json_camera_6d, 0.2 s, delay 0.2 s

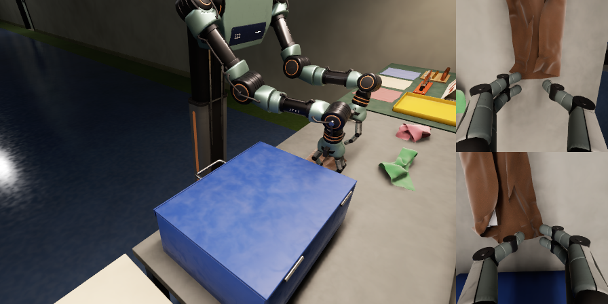R 357 67 965, 12 75 65, 75 36 -55, 24, tips 0 -21 145, 12 20 146, -12 20 146. L 471 -58 1106, -27 87 42, -75 -47 48, 34, tips 0 26 145, 12 -25 147, -12 -25 147. Base. Camera 1458, 0 -84 -54
{"right": {"position": [0.357, 0.067, 0.965], "rotation": [0.650, -0.552, 0.523, 0.751, 0.360, -0.554], "gripper": 0.024, "thumb": [0.000, -0.021, 0.145], "index": [0.012, 0.020, 0.146], "middle": [-0.012, 0.020, 0.146]}, "left": {"position": [0.471, -0.058, 1.106], "rotation": [-0.607, 0.183, -0.773, -0.746, -0.466, 0.476], "gripper": 0.034, "thumb": [0.000, 0.026, 0.145], "index": [0.012, -0.025, 0.147], "middle": [-0.012, -0.025, 0.147]}, "base": [0.000, 0.000, 0.000]}

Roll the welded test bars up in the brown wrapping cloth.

{"right": {"position": [0.368, 0.062, 0.973], "rotation": [0.633, -0.561, 0.533, 0.764, 0.345, -0.545], "gripper": 0.023, "thumb": [0.000, -0.021, 0.145], "index": [0.012, 0.019, 0.146], "middle": [-0.012, 0.019, 0.146]}, "left": {"position": [0.470, -0.058, 1.106], "rotation": [-0.607, 0.182, -0.773, -0.746, -0.465, 0.476], "gripper": 0.034, "thumb": [0.000, 0.026, 0.146], "index": [0.012, -0.026, 0.146], "middle": [-0.012, -0.025, 0.147]}, "base": [0.000, 0.000, -0.024]}
